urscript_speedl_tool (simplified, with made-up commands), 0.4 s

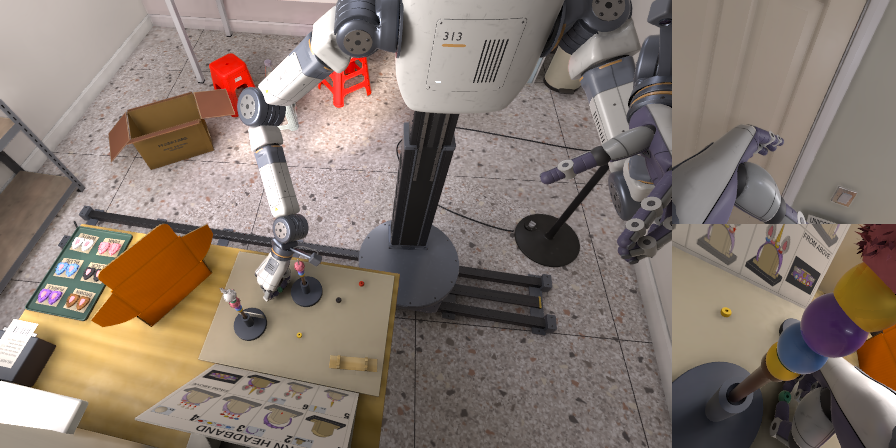R -214 1028 441, 0 100 0, -64 0 -77, 4, tips 18 33 105, 18 60 107, 7 44 72, -10 41 64, -21 39 57. L 258 355 245, -81 46 -37, -28 25 93, 96, tips 15 12 123, 21 -106 124, 4 -106 125, -13 -107 122, -28 -104 102. Base. Camera 1032, -4 84 54, 100 5 0

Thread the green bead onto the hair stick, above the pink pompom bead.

right: speedl(in_tool([0.007, -0.009, -0.079, 0.00, 0.00, -0.02]), a=5)
right: rq_move(254)
right: set_thumb([0.000, 0.005, 0.000])
right: set_index([0.003, -0.005, -0.002])
right: set_middle([0.000, 0.000, -0.011])
right: set_ring([0.000, 0.000, -0.011])
right: set_little([-0.001, 0.002, -0.008])
left: speedl(in_tool([0.000, 0.000, 0.000, 0.00, 0.00, 0.00]), a=5)
left: rq_move(0)
left: set_thumb([0.000, 0.000, 0.000])
left: set_index([0.000, 0.000, 0.000])
left: set_middle([0.000, 0.000, 0.000])
left: set_ring([0.000, 0.000, 0.000])
left: set_little([0.000, 0.000, 0.000])
set_base([0.000, 0.000, 0.000])
